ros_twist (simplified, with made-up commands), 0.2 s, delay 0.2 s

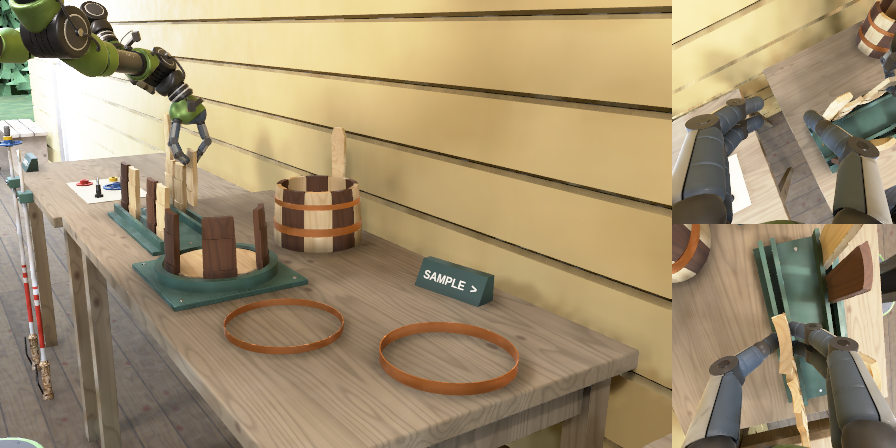R 607 -77 175, -18 -28 -94, -93 37 7, 5, tips 0 -10 145, 12 12 147, -12 12 146. L 671 184 330, 61 -37 -70, -67 -71 -21, 43, tips 0 31 146, 12 -30 147, -12 -30 147. Base. Camera -347 -1507 481, 69 67 -27, 70 -72 0

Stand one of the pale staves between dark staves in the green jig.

right_twist: {linear: {x: -0.035, y: -0.200, z: 0.010}, angular: {x: 0.12, y: 0.02, z: -1.53}}
right_gripper: {position: 0.000}
right_thumb: {thumb_x: 0.000, thumb_y: 0.000, thumb_z: 0.000}
right_index: {index_x: 0.000, index_y: 0.000, index_z: 0.000}
right_middle: {middle_x: 0.000, middle_y: 0.000, middle_z: 0.000}
left_twist: {linear: {x: 0.000, y: 0.000, z: 0.000}, angular: {x: 0.00, y: 0.00, z: 0.00}}
left_gripper: {position: 0.044}
left_thumb: {thumb_x: 0.000, thumb_y: 0.000, thumb_z: 0.000}
left_index: {index_x: 0.000, index_y: 0.000, index_z: 0.000}
left_middle: {middle_x: 0.000, middle_y: 0.000, middle_z: 0.000}
cmd_vel: {linear: {x: 0.000, y: 0.000}, angular: {z: 0.00}}
